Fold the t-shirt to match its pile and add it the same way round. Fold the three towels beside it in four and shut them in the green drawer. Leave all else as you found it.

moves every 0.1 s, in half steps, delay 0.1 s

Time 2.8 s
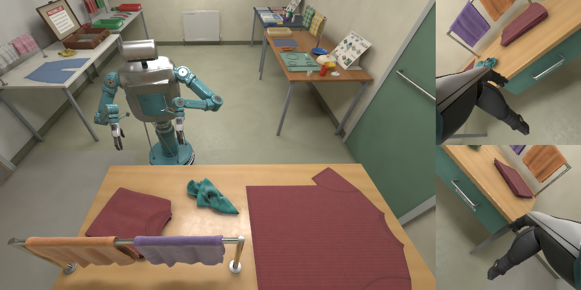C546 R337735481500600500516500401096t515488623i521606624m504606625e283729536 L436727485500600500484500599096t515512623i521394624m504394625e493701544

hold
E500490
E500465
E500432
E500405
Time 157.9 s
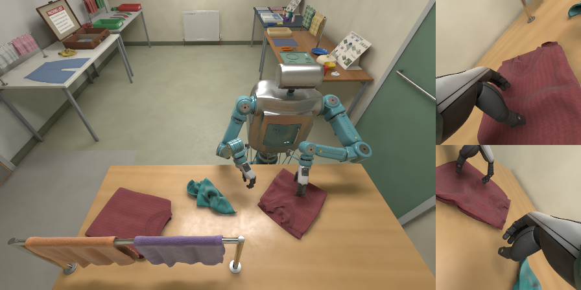C546 R538724394501600500556500417019t515530625i521564625m504564625e508730457 L605731391499600501511499599072t515498624i521412625m504410625e679693420

R532502474e534500478 L546486470500520500500i500505500m500505500
R532502472500504500500e534500478 L552488466500520500500t500491500i500509500m500505500
R534502470e534498478 L560488462500522500500t500491500i500504500m500505500
R536502470500502500500e536498478 L564490458500522500500t500489500i500505500m500508500
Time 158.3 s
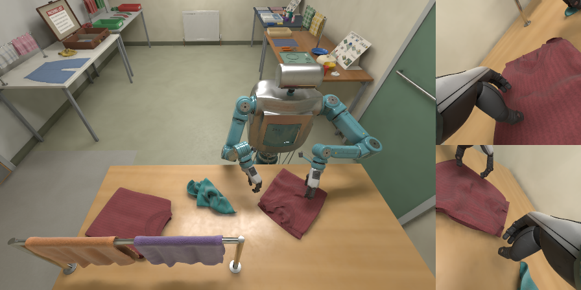C546 R546724387501600501553500415019t515530625i521564625m504564625e517729450 L617727383500600501529499596056t515489625i521419626m504417625e695688426

R536500470498504500500e536496478 L568492456500520502500i500505500m500505500
R534500470e534496480 L570494456500520502500t500495500m500505500
R532500470500502500500e530494480 L568496456500518500500t500497500i500505500m500505500
R530500474500502500500e526492484 L562498460500516500500t500497500i500506500m500505500
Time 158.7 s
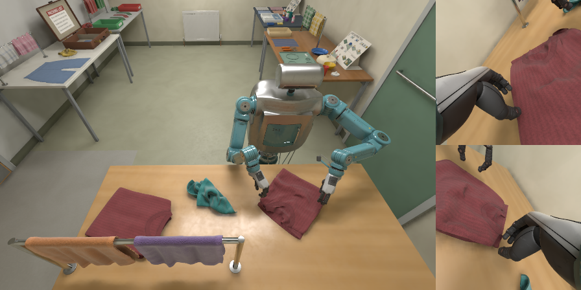C546 R553724381500600500552500414019t515530625i521564625m504564625e523729447 L630726375499600502541499591044t515482625i521423626m504423625e704684431

R522500480e522494488 L550500468500512500500t500496500i500506500m500505500
R516500486 L534500478498508500500t500496500i500505500m500505500
L516500488t500497499i500503499m500501499
Lt501491498i500506498m500503499
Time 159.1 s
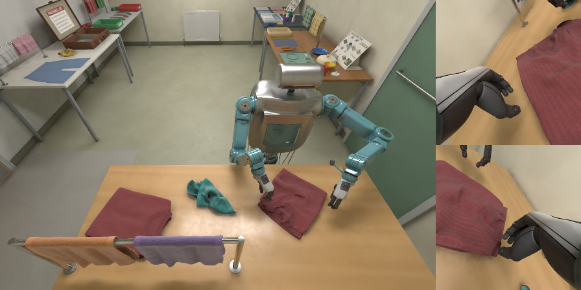C546 R557724377500600500551500414019t515530625i521564625m504564625e528727443 L640726369499600501548499587032t515477624i521430625m504429625e709682435

Lt500499500i500501500m500501500
Lt500496500i500503500m500502500
Lt500494499i500504500m500503500
R500500500500502500500 Lt500502500i500498500m500500501
B493501500
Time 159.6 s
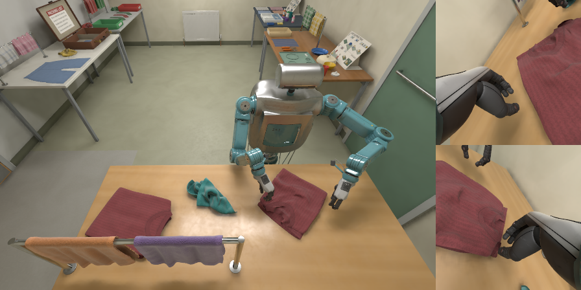C546 R557724377500600500551500414019t515530625i521564625m504564625e528727444 L640726369499600501548499588022t516470623i521435625m504432625e709682435

Lm500499500 B480503501
B465505503
L502496506 B454505503
B448506503
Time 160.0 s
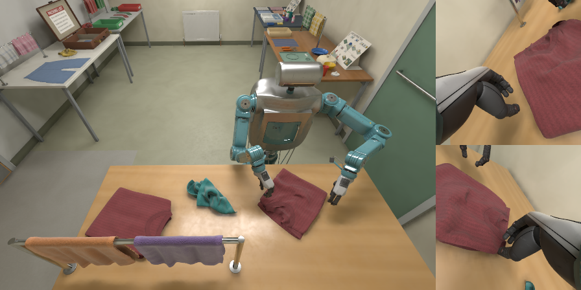C546 R559724388500600500551500414019t515530625i521564625m504564625e530727457 L642726380499600501548499588030t515475624i521431625m504431625e711682449

B449506503
B456505503
B468504503
B484502501
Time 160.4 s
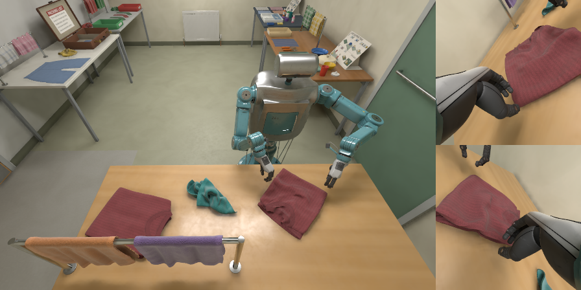C546 R563724409500600500551500414019t515530625i521564625m504564625e533727476 L646726402499600501547500588030t515476624i521431625m504431625e714682470

hold
hold
hold
hold
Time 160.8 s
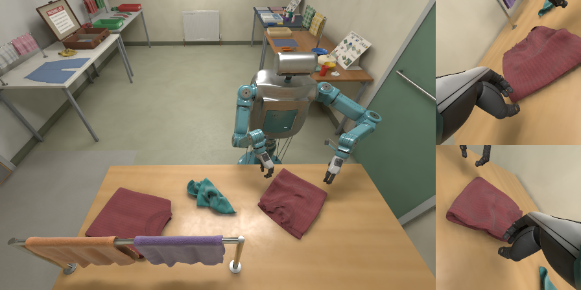C546 R563725411500600500551500414019t515530625i521564625m504564625e533727477 L646726403499600501547499588030t515476624i521431625m504431625e714682471

hold
hold
hold
R502498500
R506498498498496498500
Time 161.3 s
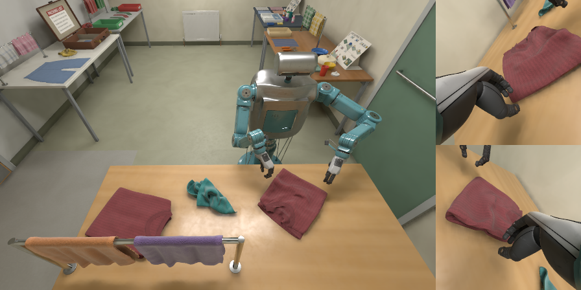C546 R563724411500600500551500414019t515530625i521564625m504564625e533727477 L646726404499600501547499588030t515476624i521431625m504431625e714682471

R510496496494492498500
R514494494490488496500e490500500
R520490492488486494500e486498500
R526486492486482494500e488496500
